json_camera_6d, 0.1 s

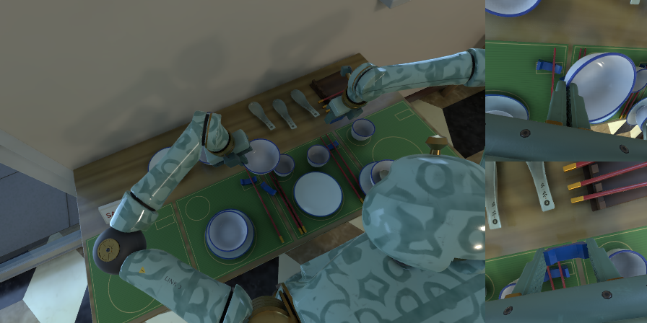R 307 -148 819, -2 23 97, 91 -39 11, 52. L 0 -2 724, 38 32 87, 88 -42 -23, 3. Base. Camera 784, -9 -44 -89
{"right": {"position": [0.307, -0.148, 0.819], "rotation": [-0.410, -0.889, 0.205, 0.912, -0.395, 0.111], "gripper": 0.052}, "left": {"position": [0.000, -0.002, 0.724], "rotation": [-0.285, -0.851, 0.442, 0.878, -0.416, -0.235], "gripper": 0.003}, "base": [0.000, 0.000, 0.000]}

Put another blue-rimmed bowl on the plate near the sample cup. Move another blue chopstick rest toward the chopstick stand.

{"right": {"position": [0.364, -0.162, 0.815], "rotation": [-0.409, -0.888, 0.209, 0.912, -0.396, 0.105], "gripper": 0.043}, "left": {"position": [0.041, 0.010, 0.715], "rotation": [-0.192, -0.874, 0.446, 0.900, -0.338, -0.276], "gripper": 0.000}, "base": [0.000, 0.000, 0.000]}
